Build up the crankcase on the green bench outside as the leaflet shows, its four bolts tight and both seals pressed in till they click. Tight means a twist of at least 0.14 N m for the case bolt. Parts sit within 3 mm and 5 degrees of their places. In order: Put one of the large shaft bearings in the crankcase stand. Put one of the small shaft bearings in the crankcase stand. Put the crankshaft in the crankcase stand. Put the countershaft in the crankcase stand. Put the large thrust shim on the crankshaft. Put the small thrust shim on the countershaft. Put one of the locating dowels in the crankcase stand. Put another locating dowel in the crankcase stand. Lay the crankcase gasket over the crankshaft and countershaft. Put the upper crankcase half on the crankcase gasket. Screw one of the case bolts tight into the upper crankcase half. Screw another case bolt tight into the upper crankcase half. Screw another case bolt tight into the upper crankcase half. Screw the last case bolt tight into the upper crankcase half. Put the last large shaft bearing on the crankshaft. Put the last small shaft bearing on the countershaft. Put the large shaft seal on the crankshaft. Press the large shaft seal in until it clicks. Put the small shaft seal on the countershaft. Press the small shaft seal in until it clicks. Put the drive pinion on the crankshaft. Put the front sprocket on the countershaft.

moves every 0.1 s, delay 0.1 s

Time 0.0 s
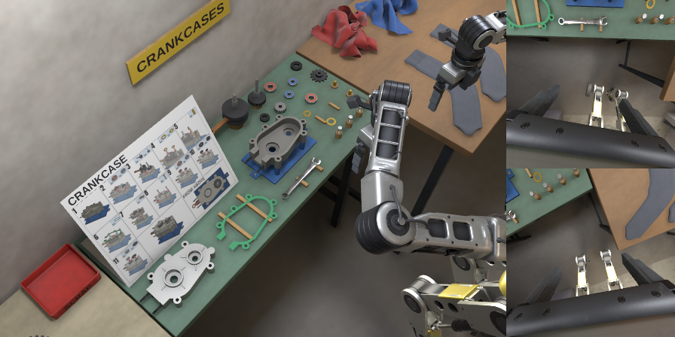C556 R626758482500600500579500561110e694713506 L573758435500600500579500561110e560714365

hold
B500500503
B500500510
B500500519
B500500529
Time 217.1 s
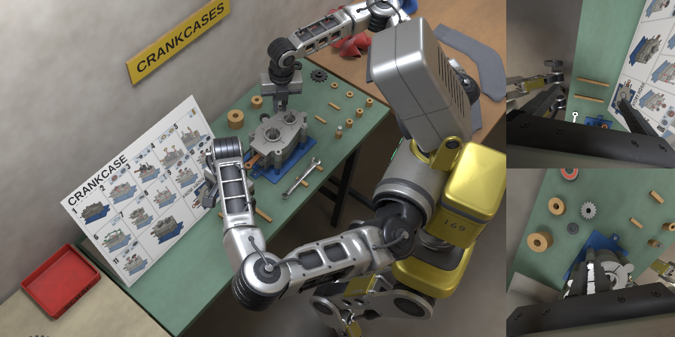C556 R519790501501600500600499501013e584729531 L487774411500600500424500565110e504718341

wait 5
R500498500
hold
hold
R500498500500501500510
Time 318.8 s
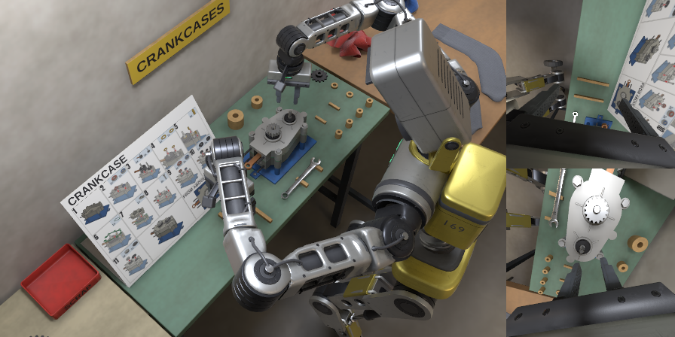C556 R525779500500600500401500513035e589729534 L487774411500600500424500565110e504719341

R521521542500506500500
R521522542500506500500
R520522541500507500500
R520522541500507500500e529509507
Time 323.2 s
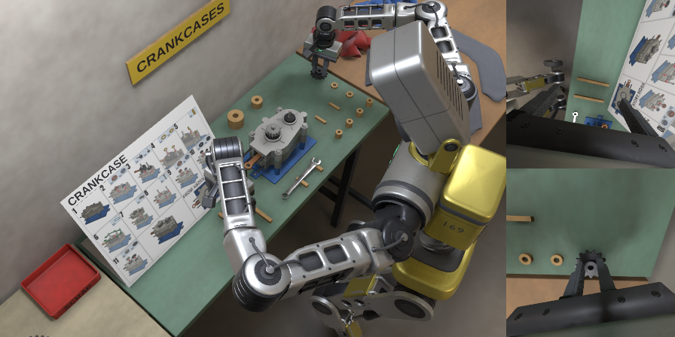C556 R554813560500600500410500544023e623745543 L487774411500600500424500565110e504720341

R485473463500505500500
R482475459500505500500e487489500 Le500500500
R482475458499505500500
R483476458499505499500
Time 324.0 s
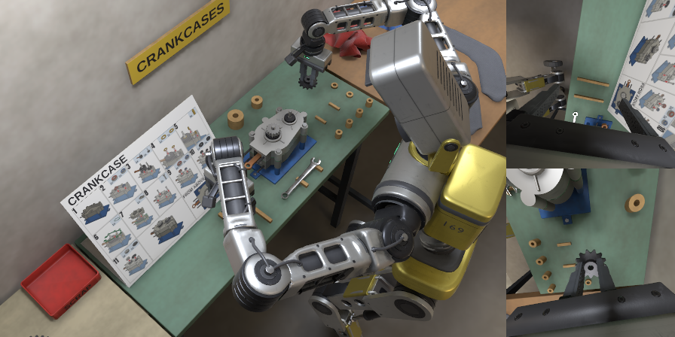C556 R540790527500600500418500557023e611737542 L487774411500600500424500565110e504720341

R482476458500506500500e471485491
R483475458500505500500e470486489
R483475459499505500500e471485487
R483477462499505500500
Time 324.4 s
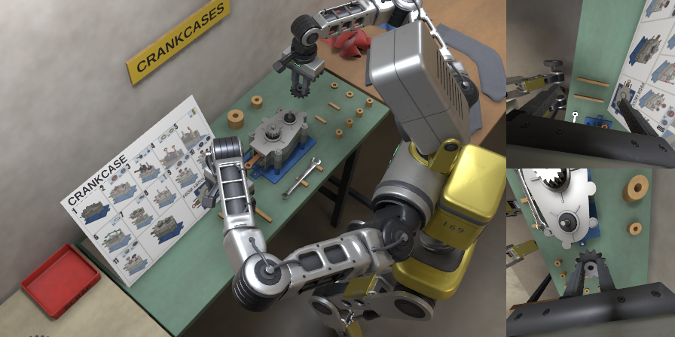C556 R533779508500600501423500564023e598730538 L487774411500600500424500565110e504720341

R485482465500504500500
R489497473500504500500
R493512483500503500500
R497517493
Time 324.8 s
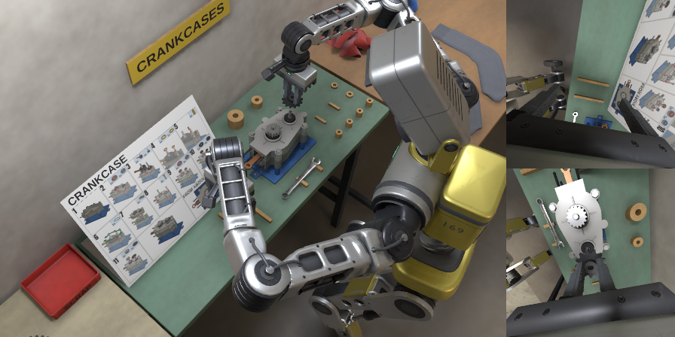C556 R527772493500600500428500569023e587726532 L487774411500600500424500565110e504720341

R499514498500501501500
R500507500
R500502500500500500500
hold
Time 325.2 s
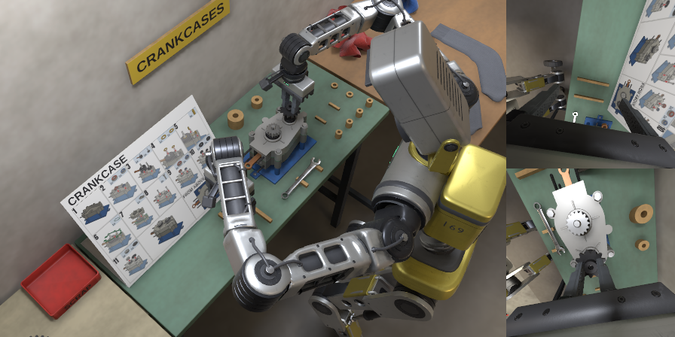C556 R526778491500600500429500571023e585728532 L487774411500600500424500565110e504720341

hold
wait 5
R500502500
R500504500
R500505500
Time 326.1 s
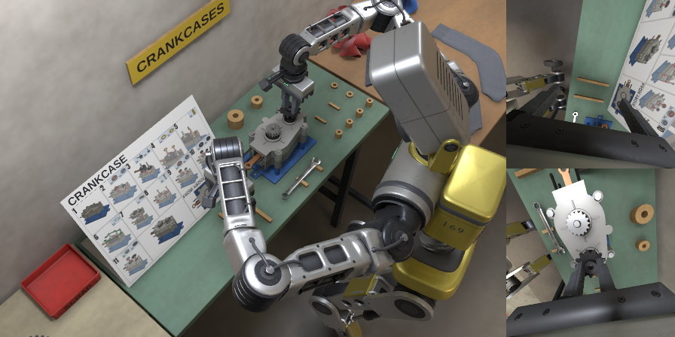C556 R526779491500600500429500570023e585729532 L487774411500600500424500565110e504720341

R500505500
R500508500
R500512500
R500511500
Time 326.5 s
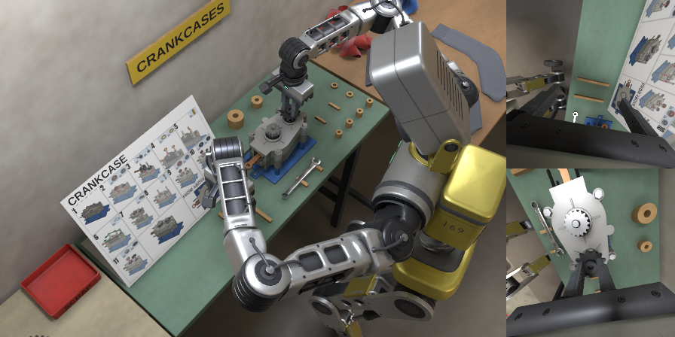C556 R526782491500600500429500570023e585730532 L487774411500600500424500565110e504720341

R500508500
hold
hold
R500500500
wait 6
R500501500500500500510
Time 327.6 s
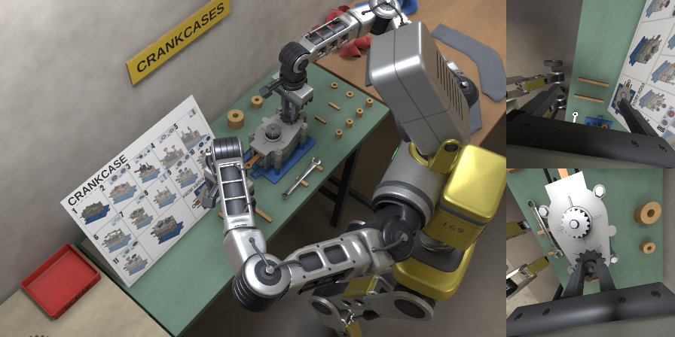C556 R526785491500600500429500570023e585732532 L487774411500600500424500565110e504720341

R500501500500500500508
hold
hold
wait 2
R500495500e500494499
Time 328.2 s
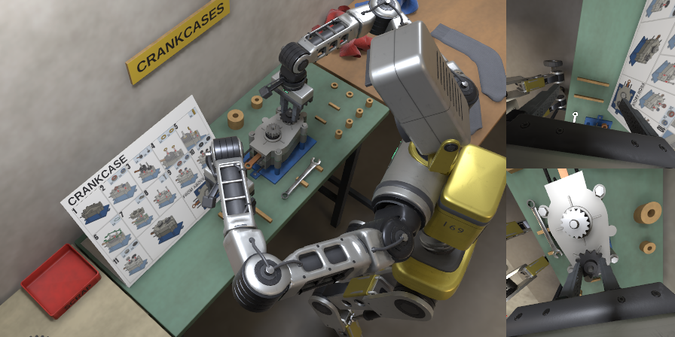C556 R526785491500600500429500570031e585732532 L487774411500600500424500565110e504720341

R501488501500501500500
R504480501500505500500
R511475503500509500500
R524477507500512500500
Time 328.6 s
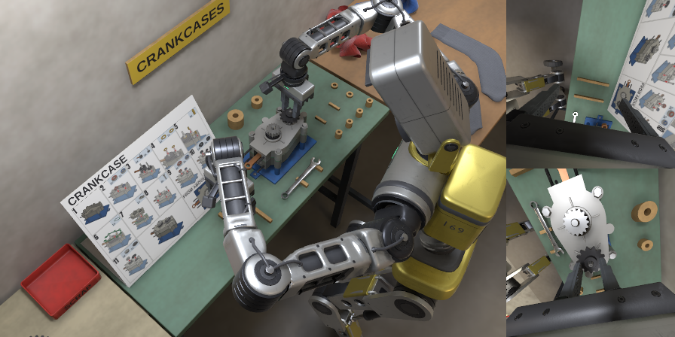C556 R527781491500600500431500573031e586729532 L487774411500600500424500565110e504720341

R536484512500515500540
R543489514499517500540
R545490514500518500540
R545490513500517499540e544497510
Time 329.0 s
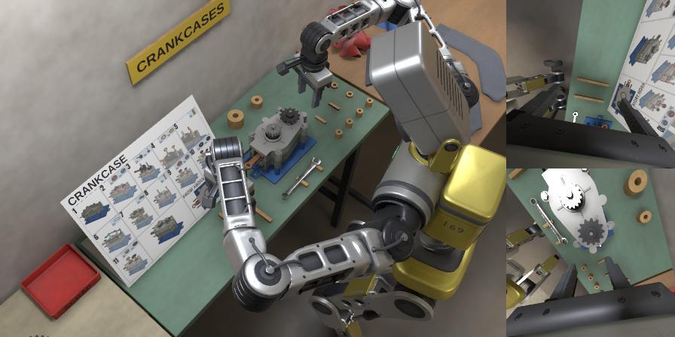C556 R541773496499600500449500586067e599726538 L487774411500600500424500565110e504720341

R545489513500517499534
R540491512500516499500
R533493510500513499500
R523495507500509499500
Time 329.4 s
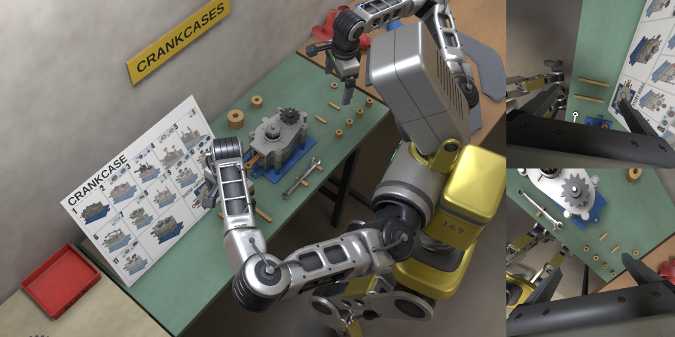C556 R560768502500600500472500596110e618727541 L487774411500600500424500565110e504720341

R514497504500505500500
R507498502
hold
R500500500500500499500
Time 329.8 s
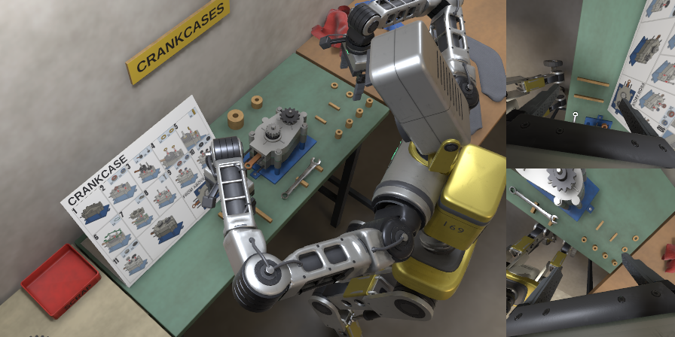C556 R567767504500600500481500598110e626728542 L487774411500600500424500565110e504720341

hold
hold
hold
hold
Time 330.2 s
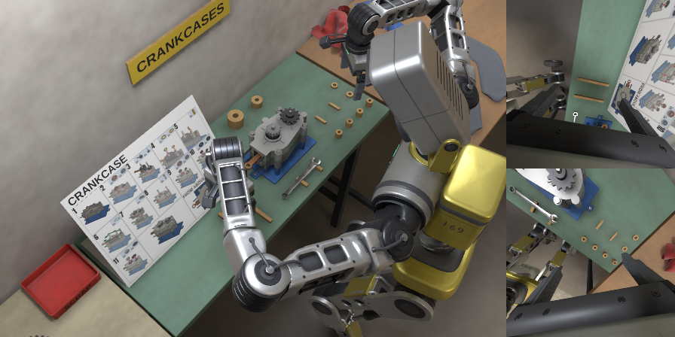C556 R567767504500600500481500598110e626728542 L487774411500600500424500565110e504720341

hold
hold
hold
hold
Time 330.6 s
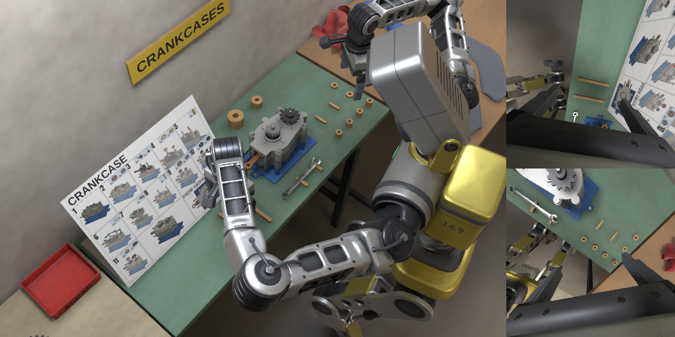C556 R567767504500600500481500598110e626728542 L487774411500600500424500565110e504720341

hold
hold
hold
hold
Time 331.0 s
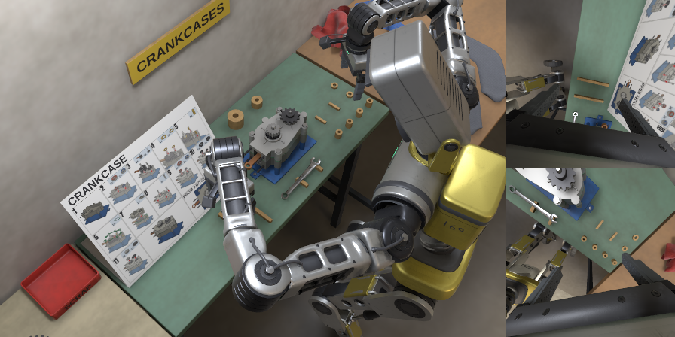C556 R567767504500600500481500598110e626728542 L487774411500600500424500565110e504720341

done
